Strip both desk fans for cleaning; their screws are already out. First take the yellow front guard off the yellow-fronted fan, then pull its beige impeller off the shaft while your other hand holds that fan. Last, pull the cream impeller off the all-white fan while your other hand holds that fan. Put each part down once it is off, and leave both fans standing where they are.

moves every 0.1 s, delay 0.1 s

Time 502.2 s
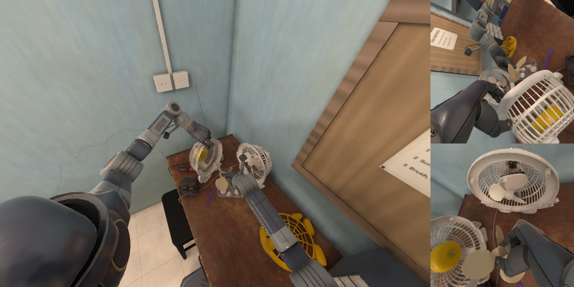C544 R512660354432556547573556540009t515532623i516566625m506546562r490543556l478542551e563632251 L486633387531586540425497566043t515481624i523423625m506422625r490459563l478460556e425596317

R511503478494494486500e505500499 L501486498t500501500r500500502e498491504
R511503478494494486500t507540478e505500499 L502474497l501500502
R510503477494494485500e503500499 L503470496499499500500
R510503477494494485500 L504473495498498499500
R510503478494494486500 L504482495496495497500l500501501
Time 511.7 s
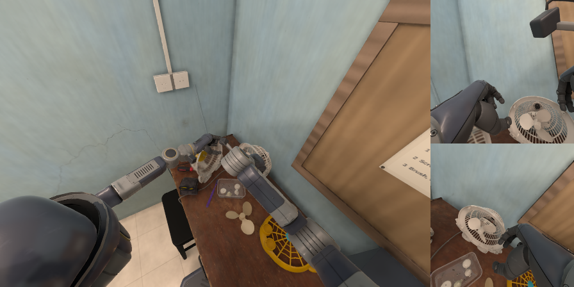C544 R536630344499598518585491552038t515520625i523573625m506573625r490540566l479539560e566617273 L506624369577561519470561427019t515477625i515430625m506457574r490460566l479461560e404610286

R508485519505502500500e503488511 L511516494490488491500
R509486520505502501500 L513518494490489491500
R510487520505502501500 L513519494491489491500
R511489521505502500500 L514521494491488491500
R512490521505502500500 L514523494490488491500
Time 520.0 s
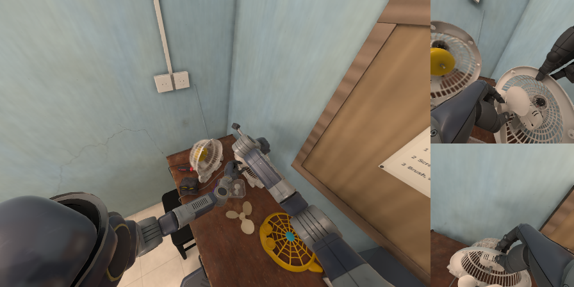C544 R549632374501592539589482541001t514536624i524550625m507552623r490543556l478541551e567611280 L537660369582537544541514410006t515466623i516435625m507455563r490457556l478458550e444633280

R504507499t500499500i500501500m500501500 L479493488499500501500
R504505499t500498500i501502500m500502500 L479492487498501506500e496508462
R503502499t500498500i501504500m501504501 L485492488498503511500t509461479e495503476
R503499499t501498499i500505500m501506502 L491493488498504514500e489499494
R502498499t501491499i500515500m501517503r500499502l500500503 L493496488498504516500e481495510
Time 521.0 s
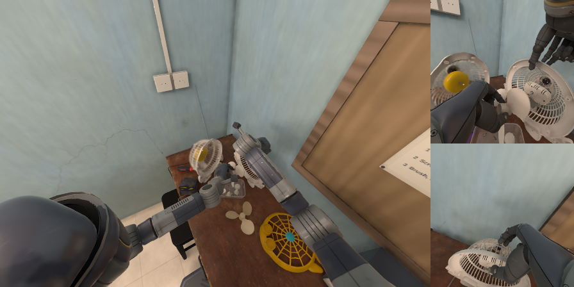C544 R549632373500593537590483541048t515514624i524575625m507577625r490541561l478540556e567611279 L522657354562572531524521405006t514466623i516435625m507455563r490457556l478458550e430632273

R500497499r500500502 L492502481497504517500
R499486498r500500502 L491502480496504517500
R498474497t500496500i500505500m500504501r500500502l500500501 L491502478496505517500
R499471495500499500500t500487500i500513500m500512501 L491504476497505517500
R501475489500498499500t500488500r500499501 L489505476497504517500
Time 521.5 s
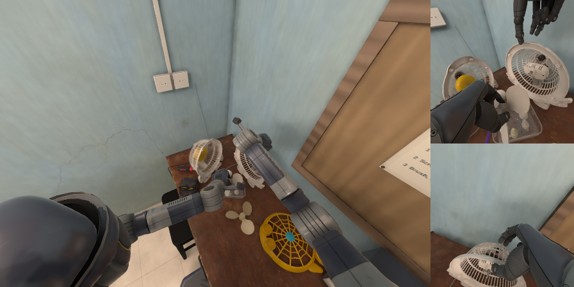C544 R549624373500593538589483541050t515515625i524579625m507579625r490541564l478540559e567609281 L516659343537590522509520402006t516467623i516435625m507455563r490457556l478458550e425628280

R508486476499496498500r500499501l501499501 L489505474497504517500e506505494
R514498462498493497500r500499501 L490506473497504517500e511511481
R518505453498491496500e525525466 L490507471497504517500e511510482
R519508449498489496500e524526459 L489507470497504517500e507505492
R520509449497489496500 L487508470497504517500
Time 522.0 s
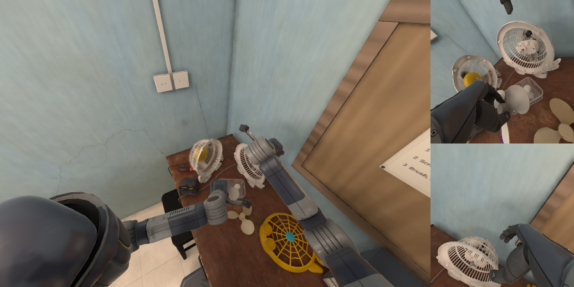C544 R555621355500593535583480553070t515504625i524589625m507589626r490540566l479539560e575615272 L509663328508599515496515401006t517467623i515435625m507455563r490457556l478458550e427630276

R519509449497490495500 L487510468496504517500
R518510449497490495500 L486511467496504517500
R518509451497490495500 L486511466497504517500
R516507457497491496500e489519448 L486512466497504516500
R511505467498493497500e484513458 L487516468497503515500
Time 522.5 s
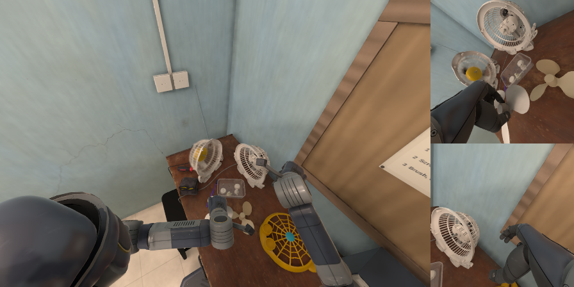C544 R566626328502595531569476569070t515504625i524589625m507589626r490540566l479539560e579630242 L500669310477597509484506401006t517466623i515435625m507455563r490457556l478458550e429630278

R506503482 L491526478498502511500
L495535489498501506500
L497532496
L499524499
L500518499
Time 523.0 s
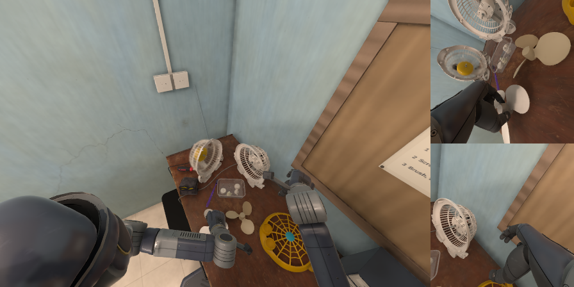C544 R568627322503595530565476572070t515504625i524589625m507589626r490540566l479539560e574634231 L496683302463593507481500402006t517466623i515435625m507455563r490457556l478458550e431631278

L501514498
L500508499t503460478
hold
hold
hold
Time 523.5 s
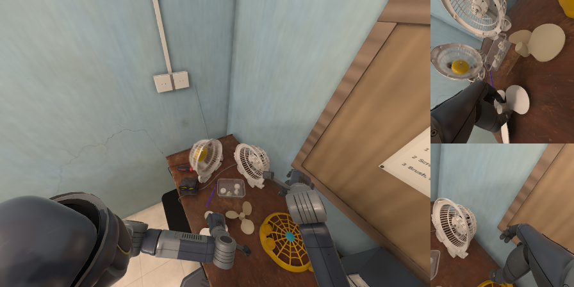C544 R568627322503595530565476572070t515504625i524589625m507589626r490540566l479539560e574634231 L496689302464593507481500402006t516466623i515435625m507455563r490457556l478458550e432631278

hold
hold
R499499499 L499499499
hold
R499499499 L499499499
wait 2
Lt503469486i507535483
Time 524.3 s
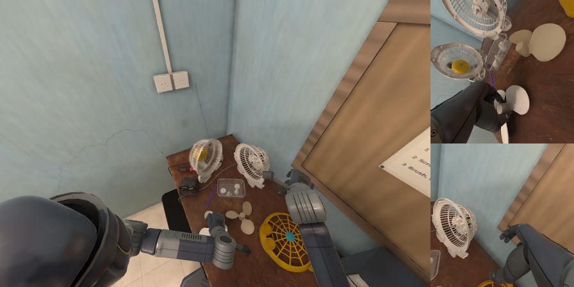C544 R568627322503595530565476572070t515504625i524589625m507589626r490540566l479539560e574634231 L496689302464593507481500402006t516466623i515435625m507455563r490457556l478458550e431631278

Lt501489496i502513496
Lt500501500i500499500
Lt500501499i500497500
Lt500502500i500497500
Lt500503500i500496500
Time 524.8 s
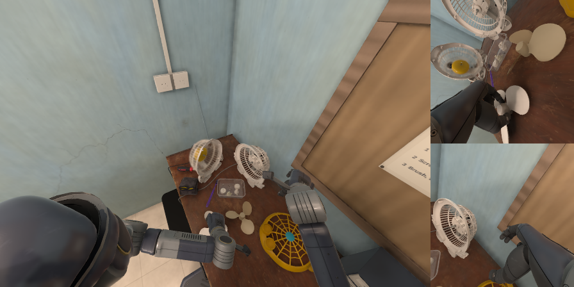C544 R568627322503595530565476572070t515504625i524589625m507589626r490540566l479539560e574634231 L496689302464593507481500402010t516469623i515432625m507455563r490457556l478458550e431631278

Lt499511501i500491501m500501505r500502504l500502504
Li500493501m500502507r500501504l500501503
Li500497500m500501507r500502507l501502505
Lt500502501i500502500m500500506r500501504l501501502
L500497499r500500503l500500502
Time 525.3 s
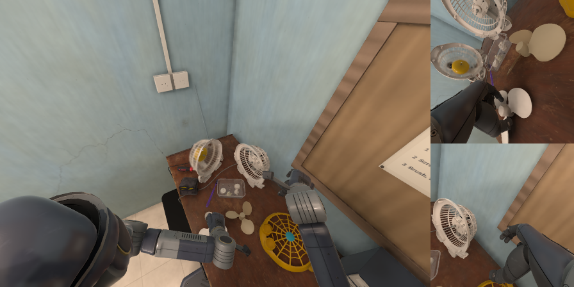C544 R568627322503595530565476572070t515504625i524589625m507589626r490540566l479539560e574634231 L496689302464593507481500402023t515479624i515425626m507457569r490459560l478460554e431631278

L500485499m500499503r500500502l500500502
L498471500t500504500i500497500r500500502
L493464502t500512500i500488500r500500502
L487463504t500515500i500485500r500500502l500500502e489495504
L479462509e481493498
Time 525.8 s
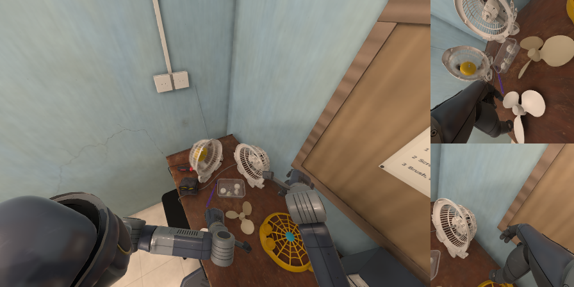C544 R568627322503595530565476572070t515504625i524589625m507589626r490540566l479539560e574634231 L494676303464593507481500402035t515487625i515419626m507456574r490459565l478460557e430630280

L472463512t500506499r500501501l501500501e475490499
L469463513l501500501e473489495
L470464512e475491488
L475470510e481494485
L481478507e488498486
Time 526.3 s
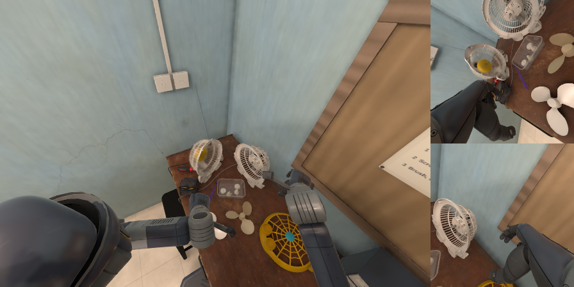C544 R568627322503595530565476572070t515504625i524589625m507589626r490540566l479539560e574634231 L479656310464593507481500402047t515496624i515411626m507456574r490460566l479461559e417625277

L490488504e495500491
L497496501e499501497
hold
hold
hold
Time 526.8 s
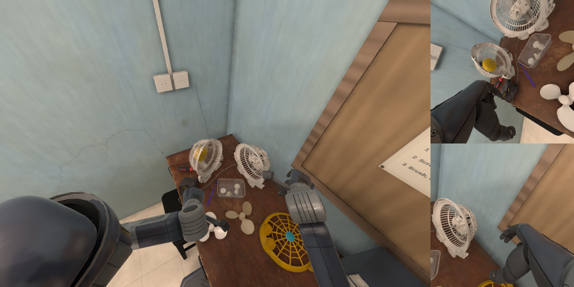C544 R568627322503595530565476572070t515504625i524589625m507589626r490540566l479539560e574634231 L475651311464593507481500402047t515496624i515411626m507456574r490460566l479461560e413624273

hold
hold
hold
hold
hold
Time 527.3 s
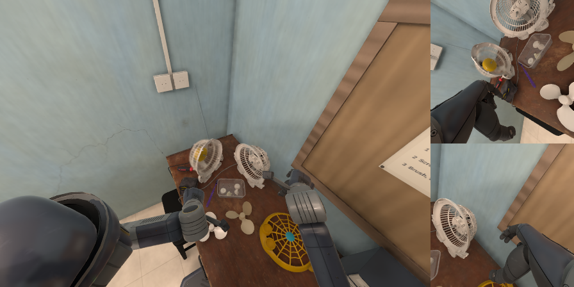C544 R568627322503595530565476572070t515504625i524589625m507589626r490540566l479539560e574634231 L475651311464593507481500402047t515496624i515411626m507456574r490460566l479461560e414624273

hold
hold
hold
hold
hold
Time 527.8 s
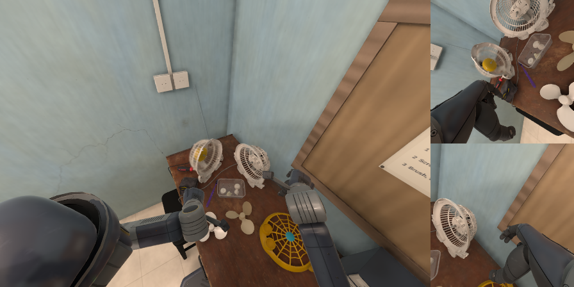C544 R568627322503595530565476572070t515504625i524589625m507589626r490540566l479539560e574634231 L475651311464593507481500402047t515496624i515411626m507456574r490460566l479461560e414624273

done
